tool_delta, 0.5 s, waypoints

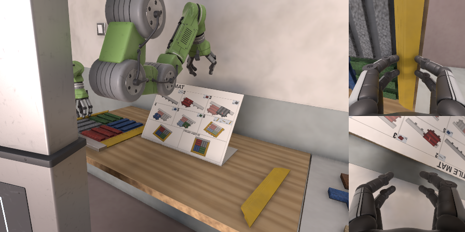R 133 106 1013, 27 83 49, -96 19 22, 54, tips 18 -35 147, 18 35 147, -18 35 146, -18 -35 147. L -489 415 1204, 16 98 -10, -82 19 55, 31, tips 18 23 146, 18 -24 147, -18 -24 147, -18 26 147. Base. Camera 1227, 2 31 95, 100 -6 0

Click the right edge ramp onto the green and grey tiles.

R500500500500500500501t500500500i500500500m500500500r500500500 L500500506500500500485t500490496i500517494m500518494r500481494 B500500500
